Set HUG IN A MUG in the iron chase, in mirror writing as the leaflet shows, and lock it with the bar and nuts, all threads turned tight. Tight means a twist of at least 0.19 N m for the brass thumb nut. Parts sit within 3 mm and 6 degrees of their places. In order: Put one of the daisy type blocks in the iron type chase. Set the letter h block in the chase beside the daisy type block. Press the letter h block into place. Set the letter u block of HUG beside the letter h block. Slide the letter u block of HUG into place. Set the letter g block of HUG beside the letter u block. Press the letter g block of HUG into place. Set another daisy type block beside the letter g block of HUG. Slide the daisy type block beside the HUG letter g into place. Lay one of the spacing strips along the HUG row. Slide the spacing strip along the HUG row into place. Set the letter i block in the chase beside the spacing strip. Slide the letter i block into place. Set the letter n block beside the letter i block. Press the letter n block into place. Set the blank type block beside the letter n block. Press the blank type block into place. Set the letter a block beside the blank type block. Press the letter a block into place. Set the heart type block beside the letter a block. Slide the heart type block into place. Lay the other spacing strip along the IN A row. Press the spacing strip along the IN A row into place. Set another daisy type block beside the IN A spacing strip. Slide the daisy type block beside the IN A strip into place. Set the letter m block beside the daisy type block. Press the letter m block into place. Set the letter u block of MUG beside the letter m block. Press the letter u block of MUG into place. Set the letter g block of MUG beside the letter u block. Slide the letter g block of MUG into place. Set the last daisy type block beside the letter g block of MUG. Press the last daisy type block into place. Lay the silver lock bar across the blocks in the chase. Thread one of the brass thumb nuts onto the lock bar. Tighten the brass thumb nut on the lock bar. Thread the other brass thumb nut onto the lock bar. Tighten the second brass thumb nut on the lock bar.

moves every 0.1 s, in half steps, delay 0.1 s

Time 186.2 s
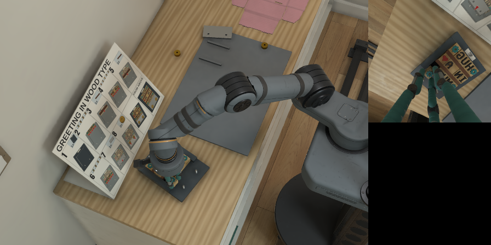C562 R468898409500600500422500562027e517799429

R500516500
R498514499
hold
hold
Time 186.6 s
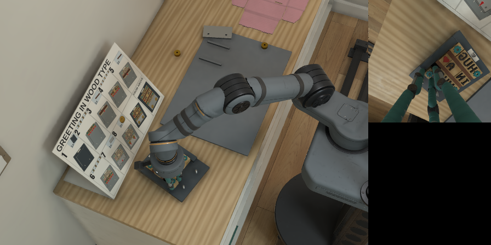C562 R468901409501600500422501562027e516801428

hold
R500500500500500500510
R500500500500500500505
hold
hold
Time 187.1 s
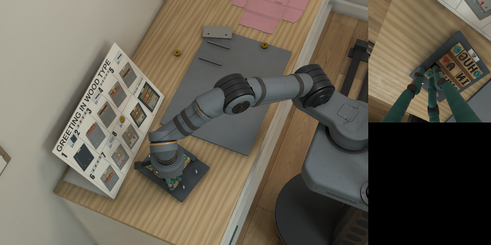C562 R468901409500600500422500562031e516801428

R500498500
R500490500
R504480497500498500500
R514480489
